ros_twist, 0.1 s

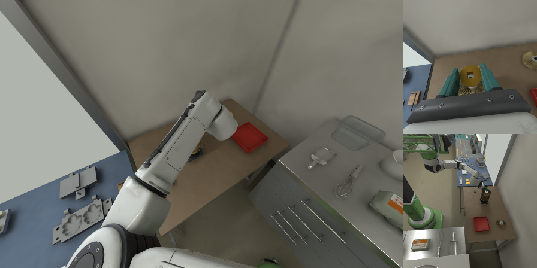R 889 -13 252, 82 6 -57, 7 -100 0, 49. Base. Head -31 50. Camera 508 155 649, 55 -33 -77, -52 -86 0

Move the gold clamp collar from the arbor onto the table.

twist: {linear: {x: 0.011, y: -0.117, z: 0.016}, angular: {x: -0.03, y: -0.02, z: 0.04}}
gripper: {position: 0.039}
cmd_vel: {linear: {x: 0.000, y: 0.000}, angular: {z: 0.00}}
head: {pan: 0.00, tilt: 0.00}
